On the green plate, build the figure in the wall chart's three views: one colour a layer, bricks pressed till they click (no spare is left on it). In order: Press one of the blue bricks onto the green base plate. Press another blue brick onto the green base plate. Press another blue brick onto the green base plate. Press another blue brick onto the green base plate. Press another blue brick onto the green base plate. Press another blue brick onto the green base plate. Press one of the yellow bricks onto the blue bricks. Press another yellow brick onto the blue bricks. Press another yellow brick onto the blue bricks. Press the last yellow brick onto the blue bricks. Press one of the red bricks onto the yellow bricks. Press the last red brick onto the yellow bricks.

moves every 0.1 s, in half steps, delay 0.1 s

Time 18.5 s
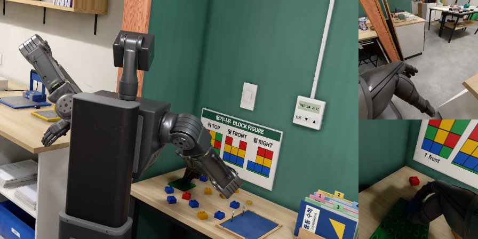C514 R534688720469592524562500579036t513515605i520563606m505563605r492534552l482533547e563648621 L385647688475582552571479567081t513510603i518411604m503411605r489410602l476412586e369553664

Rt500501500r500500503l500500501
Rr500500502l500500501
Rl501499502
Rt500505500i500494500m500495500r500500501
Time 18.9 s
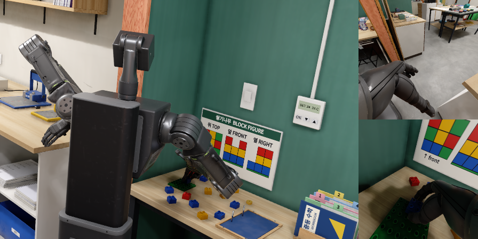C514 R534688720470592524562500579035t513515605i520563606m505563605r492534555l482533549e563648620 L385647688475582552571479567081t513510603i518411604m503411605r489410602l476412586e369553664

hold
Rt500505500i500494500m500495500
Rt500502500i500498500m500499500
Rt501513497i499494498m500495498r500500499l500500499
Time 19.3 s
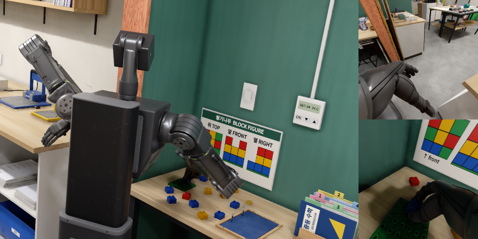C514 R534688720470592524562500579029t513517605i520559606m506559606r492534555l482533550e563648620 L385647688475582552571479567081t513510603i518411604m503411605r489410602l476412586e369553664

Rt502524493i499489497m499490496r500500497l500500498
Rt503531488i498485495m499486494
Rt503529489l501500498
Rt503530489i498483495m500485494r500500498l501501498
Rr500500498
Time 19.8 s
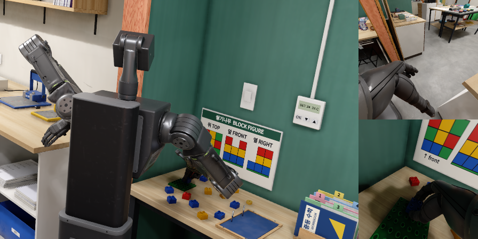C514 R534688720470592524562500579026t513520604i520558605m505558605r492534552l483533547e563648620 L385647688475582552571479567081t513510603i518411604m503411605r489410602l476412586e369553664

Rr500500498l500500498
hold
Ri498484495r500500498l500500498
hold
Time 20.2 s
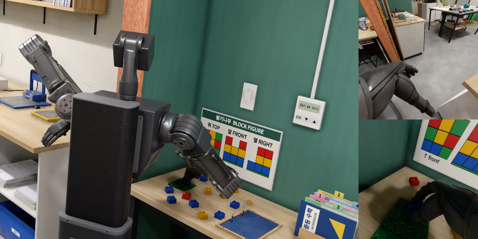C514 R534688720470592524562500579026t513520605i521558606m506558605r492534549l482533544e563648620 L385647688475582552571479567081t513510603i518411604m503411605r489410602l476412586e369553664

hold
R500496497r499501498l500501499
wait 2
R499500499
R500502500
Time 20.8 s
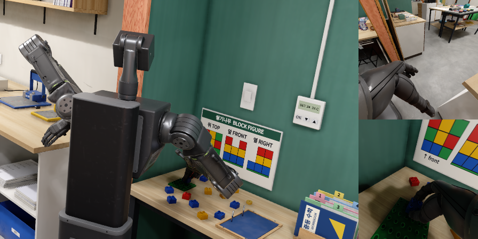C514 R534688720470592524562500579026t513520605i521558606m506558605r491535548l482534543e564648620 L385647688475582552571479567081t513510603i518411604m503411605r489410602l476412586e369553664

R501502501
hold
R504500501
R503510500
